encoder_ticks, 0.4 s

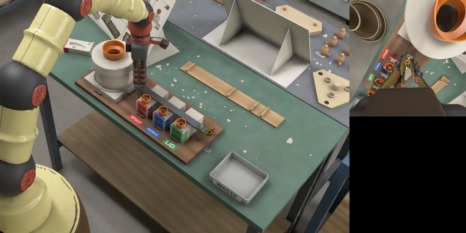R joints -22 25 24 83 -1 47 -114, 620 231 107, 1 -1 -100, 69 72 0, 14. Torso joints 255. Camera -153 -745 1316, 46 47 -75, 76 -65 6
1803,2333,2326,2989,2042,2587,747,14,255

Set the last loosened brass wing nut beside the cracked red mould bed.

1803,2328,2321,2988,2043,2597,747,8,255
